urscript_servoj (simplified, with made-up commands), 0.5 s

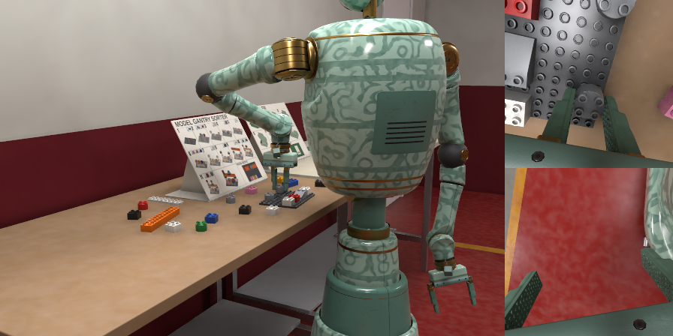R joints 7 22 -107 39 -152 28 -95, -33 -310 538, -26 -14 -96, 30 93 -21, 110. L joints 78 37 -117 115 83 -76 65, 326 158 891, -1 1 -100, 68 73 0, 30. Torso joints 441. Base. Camera -1332 807 1301, 93 -31 -19, -31 -95 -1
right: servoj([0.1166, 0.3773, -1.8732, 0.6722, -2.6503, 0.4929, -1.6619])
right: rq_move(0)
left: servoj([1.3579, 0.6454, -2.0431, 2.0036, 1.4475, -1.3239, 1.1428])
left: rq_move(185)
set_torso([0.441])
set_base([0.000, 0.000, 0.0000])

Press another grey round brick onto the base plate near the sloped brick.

right: servoj([0.1179, 0.3780, -1.8738, 0.6741, -2.6481, 0.4946, -1.6641])
left: servoj([1.3289, 0.6358, -2.0448, 1.9710, 1.4227, -1.3041, 1.1284])
left: rq_move(213)
